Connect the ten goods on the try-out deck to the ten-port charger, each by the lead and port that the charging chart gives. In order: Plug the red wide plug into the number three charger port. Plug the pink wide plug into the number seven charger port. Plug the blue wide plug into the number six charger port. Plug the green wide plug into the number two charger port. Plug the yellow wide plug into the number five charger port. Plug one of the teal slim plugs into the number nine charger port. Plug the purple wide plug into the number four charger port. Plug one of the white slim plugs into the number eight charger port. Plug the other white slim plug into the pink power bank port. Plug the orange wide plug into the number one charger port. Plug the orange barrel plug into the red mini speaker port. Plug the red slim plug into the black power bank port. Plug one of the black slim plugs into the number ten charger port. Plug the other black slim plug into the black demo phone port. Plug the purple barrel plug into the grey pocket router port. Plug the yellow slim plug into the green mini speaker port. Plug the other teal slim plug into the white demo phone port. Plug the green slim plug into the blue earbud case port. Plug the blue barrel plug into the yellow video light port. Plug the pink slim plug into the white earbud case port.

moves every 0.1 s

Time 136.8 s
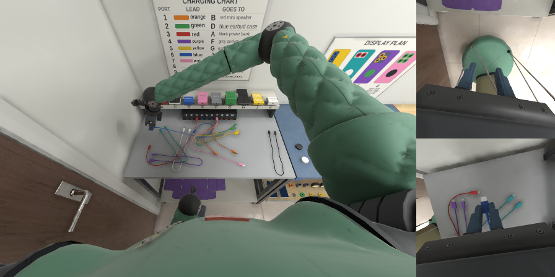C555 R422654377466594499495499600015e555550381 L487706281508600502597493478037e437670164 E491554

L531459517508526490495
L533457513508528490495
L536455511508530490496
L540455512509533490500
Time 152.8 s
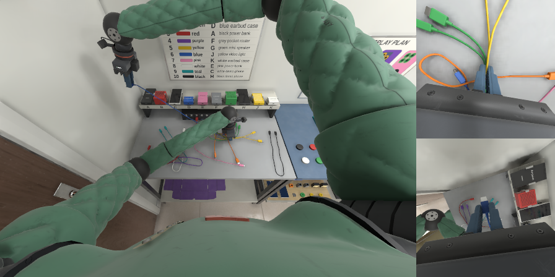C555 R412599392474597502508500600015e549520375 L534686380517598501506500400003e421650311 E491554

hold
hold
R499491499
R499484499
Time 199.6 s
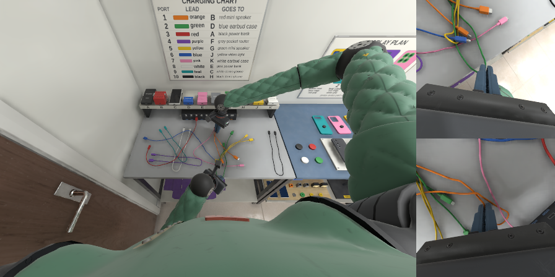C555 R513679391491599491425499566002e620557365 L516679316541581542571501429002e425681197 E491554

R503473500501495499500e501485500
R502473501500495499500e503486499
R502473501500494499500e505487498
R502473501501494499500e504488499
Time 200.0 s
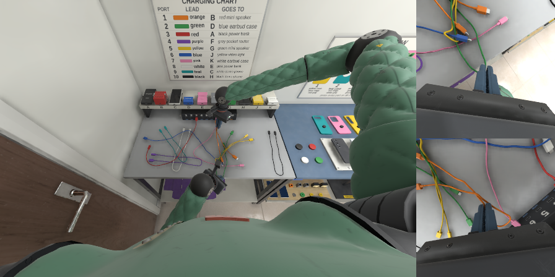C555 R514668392493599491420500560002e622550364 L516679316541581542571501429002e425681198 E491554

R502473501501494499500e503487499 Le501500504
R501473501501494499500e501486499
R501473501501495499500
R500472502501495499500
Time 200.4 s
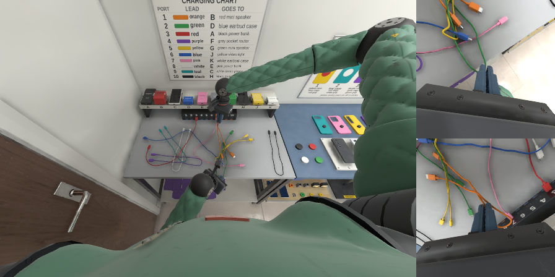C555 R515657393495600492415500553002e624543363 L516679316541581542571501429002e425681198 E491554

R501474502501496499500
R501479501501497500500
R500487500
hold
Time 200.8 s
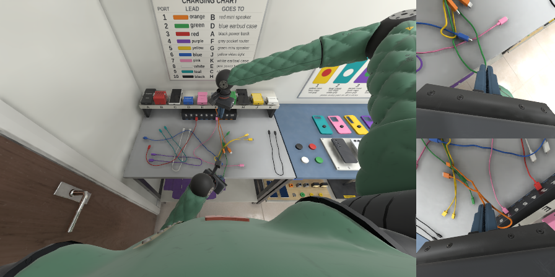C555 R515649394495600493413499549002e626539362 L516679316541581542571501429002e425681198 E491554

hold
hold
hold
hold
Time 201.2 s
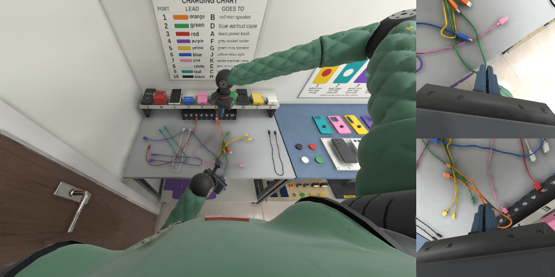C555 R515649394495600493413499549002e626539362 L516679316541581542571501429002e425681198 E491554

hold
hold
hold
hold
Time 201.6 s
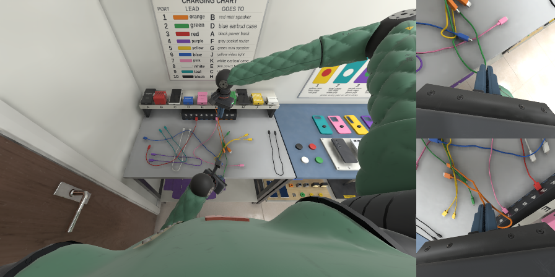C555 R515649394495600493413499549002e626539362 L516679316541581542571501429002e425681198 E491554

R499489498
R499479497e500490499
R500474496e501487498
R500473494
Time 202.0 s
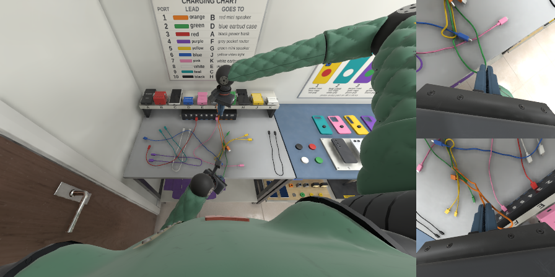C555 R515643393495600493413499549002e627536361 L516679316541581542571501429002e425681197 E491554

R499474495
R499473496
R499474496499500499500
R499474496e500489498
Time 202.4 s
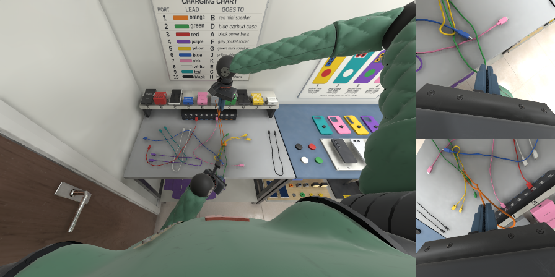C555 R515632392495600493413500549002e629532359 L516680316541581542571501429002e425681198 E491554

R499475496e502488497
R499479496e503491497
R499487497
hold
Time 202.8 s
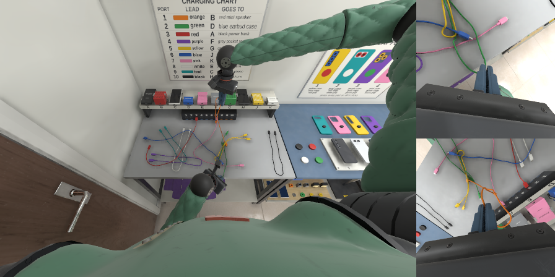C555 R515624391496600492413500549002e630527358 L516679316541581542571501429002e425681198 E491554

hold
hold
hold
hold
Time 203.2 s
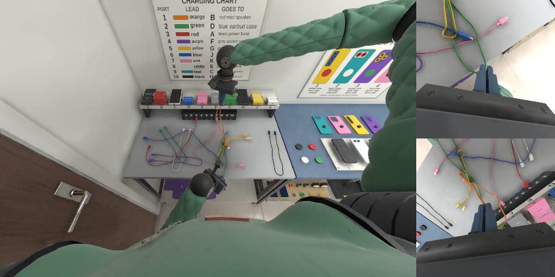C555 R515624391496600492413500549002e630527358 L516679316541581542571501429002e425681198 E491554

hold
hold
hold
hold
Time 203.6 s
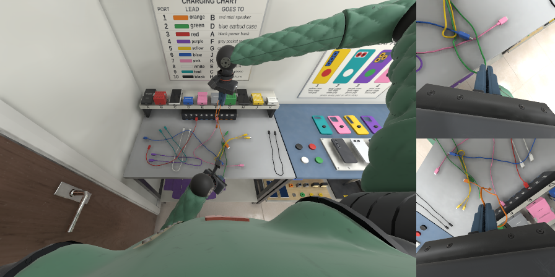C555 R515624391496600492413500549002e630527358 L516679316541581542571501429002e425681198 E491554

hold
hold
hold
hold
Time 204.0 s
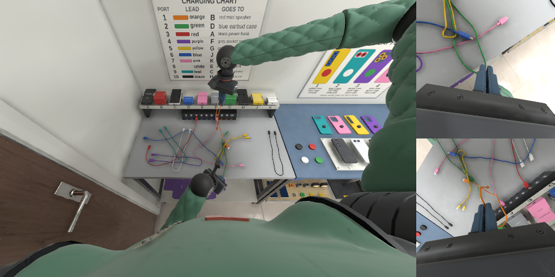C555 R515624391496600492413500549002e630527358 L516679316541581542571501429002e425681198 E491554

hold
hold
hold
hold
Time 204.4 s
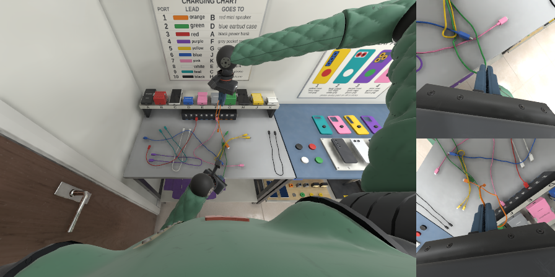C555 R515624391496600492413500549002e630527358 L516679316541581542571501429002e425681198 E491554

hold
hold
hold
hold
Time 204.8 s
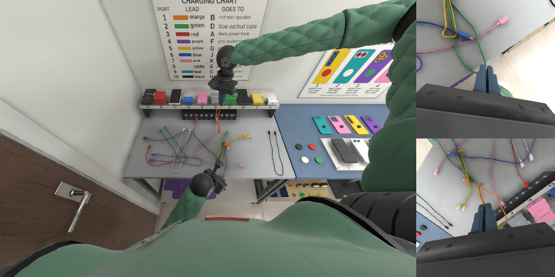C555 R515624391496600492413500549002e630527358 L516679316541581542571501429002e425681198 E491554

hold
hold
hold
hold
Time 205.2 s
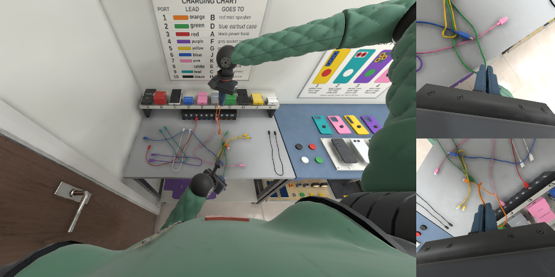C555 R515624391496600492413500549002e630527358 L516679316541581542571501429002e425681198 E491554

hold
hold
hold
hold
